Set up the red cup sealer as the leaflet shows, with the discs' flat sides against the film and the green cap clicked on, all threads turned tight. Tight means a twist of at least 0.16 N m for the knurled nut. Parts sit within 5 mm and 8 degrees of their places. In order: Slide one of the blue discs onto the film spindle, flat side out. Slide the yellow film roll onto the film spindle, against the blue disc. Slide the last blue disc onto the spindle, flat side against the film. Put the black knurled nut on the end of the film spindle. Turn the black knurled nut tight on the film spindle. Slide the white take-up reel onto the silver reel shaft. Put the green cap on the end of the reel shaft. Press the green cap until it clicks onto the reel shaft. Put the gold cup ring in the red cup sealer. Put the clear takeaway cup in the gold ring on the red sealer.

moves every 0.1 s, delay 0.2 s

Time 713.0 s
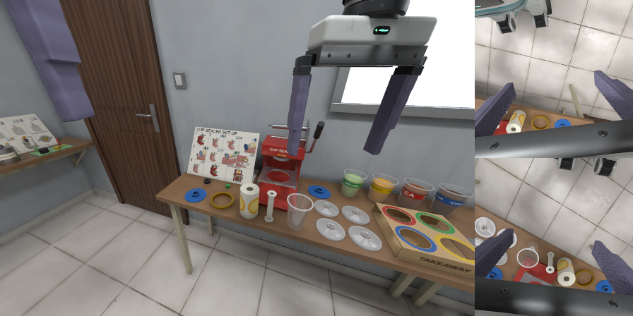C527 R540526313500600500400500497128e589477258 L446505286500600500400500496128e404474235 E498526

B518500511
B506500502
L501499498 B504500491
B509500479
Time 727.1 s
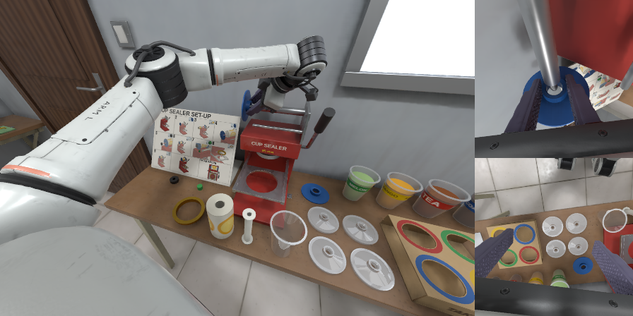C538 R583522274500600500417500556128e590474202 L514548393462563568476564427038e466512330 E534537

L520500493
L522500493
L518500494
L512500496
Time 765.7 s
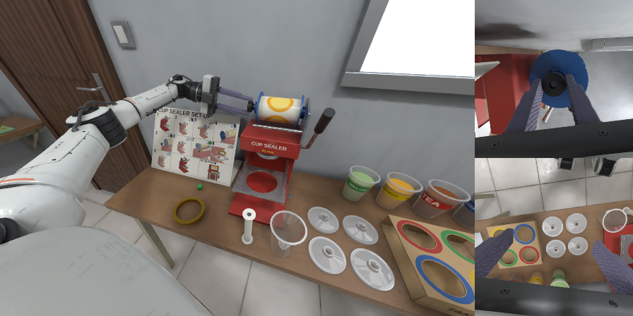C538 R583522274500600500417500556128e590474201 L512547393597521485516405474038e421539332 E534537

L502500499552512492500
L502500499552511492500e500501501
L502500499552511492500
L502500499552512492500
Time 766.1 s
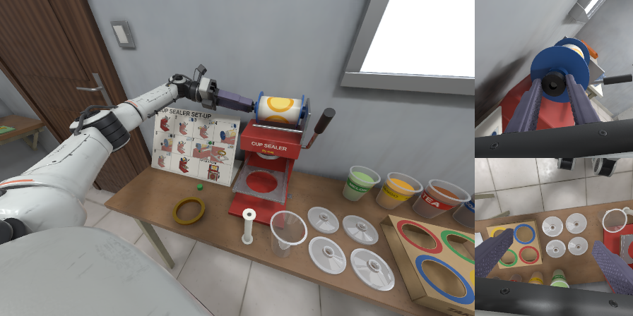C538 R583522274500600500417500556128e590474201 L512547392597521485497452412038e422541332 E534537

L502500499552512492500
L502500499552512491500
L502500499552512492500
L502500499552512492500
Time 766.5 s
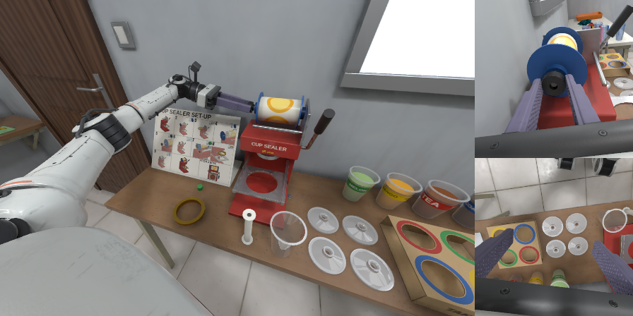C538 R583522274500600500417500556128e590474201 L512547393597521485479530407037e422544332 E534537

L501500500552512492500
L500500500548511492514
L499500501530507496500
L499500501511503499500
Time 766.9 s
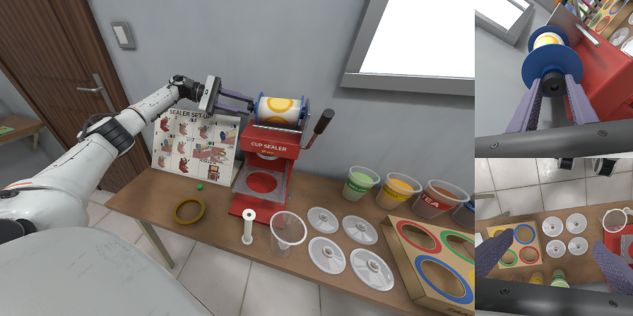C538 R583522274500600500417500556128e590474201 L512547392597521484474584452037e423546333 E534537

hold
L500500500
hold
L500500499496499501500
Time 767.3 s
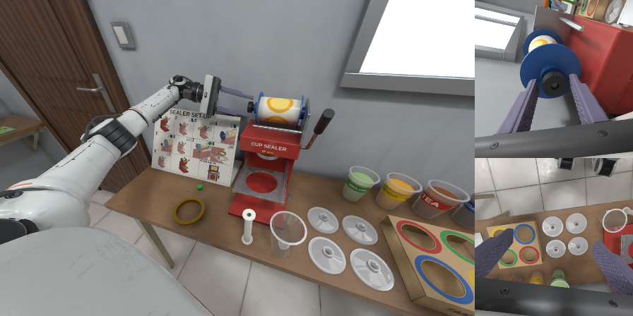C538 R583522274500600500417500556128e590474201 L512547392596521484475592469051e424546333 E534537

L500500500478495504500
L500500500459491507500e497493500
L500500500451489508500
L499500501450488508500
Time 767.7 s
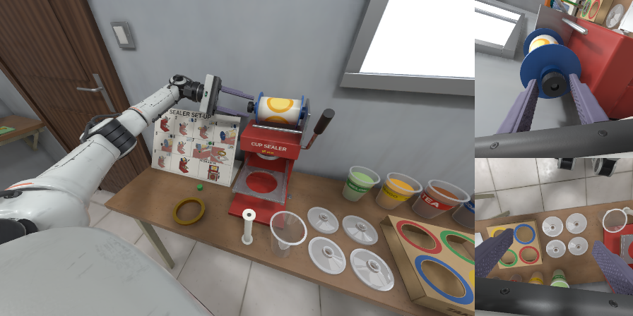C538 R583522274500600500417500556128e590474201 L512547392596521484473581447051e424544333 E534537

L499500500450489508500
L500500500450489508500
L501500500449489508500
L500500500449489508500
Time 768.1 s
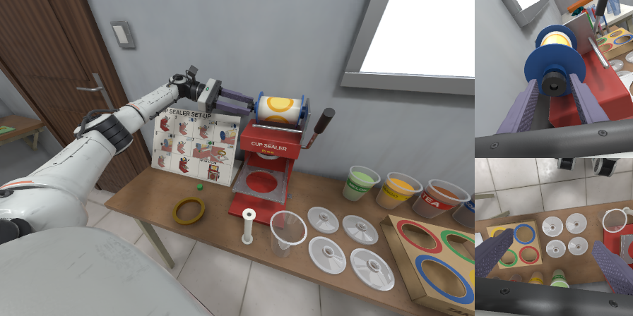C538 R583522274500600500417500556128e590474201 L512547392596521484480517403051e423542333 E534537

L500500500450488508500
L500500500450488508500
L500500500449489508500
L500500500449489508500e499492501
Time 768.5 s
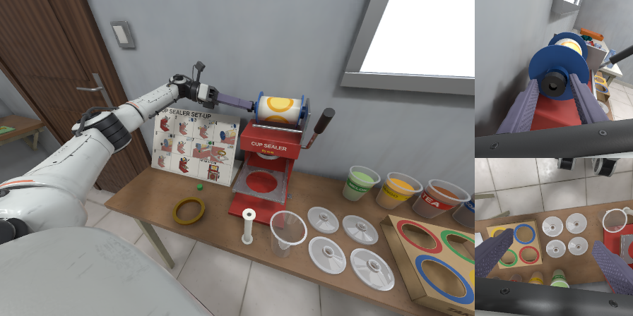C538 R583522274500600500417500556128e590474201 L512547392597521485500442419051e422541332 E534537

L500500500450489509500
L499500500450489509500
L500500500450489508500
L500500500450488508500
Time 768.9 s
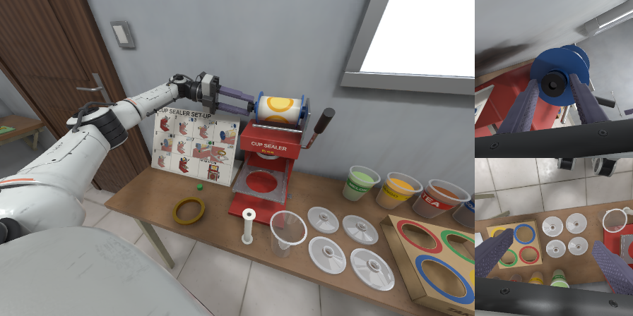C538 R583522274500600500417500556128e590474202 L512547392596522485519403484051e421538332 E534537

L500500500449488508500
L500500500449489508500
L500500500450489508500
L500500500450489508500
